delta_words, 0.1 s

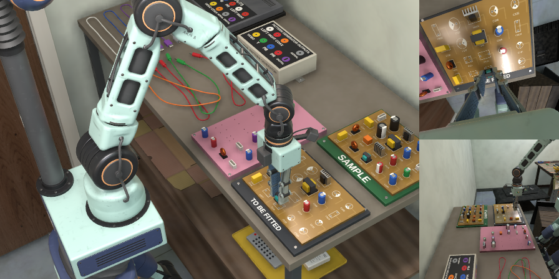R 75 1262 1148, 0 100 0, 51 0 -86, 21. Camera 1312, -5 68 73, 100 7 0

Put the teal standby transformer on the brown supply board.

R down 7 tipaway 0 close 8
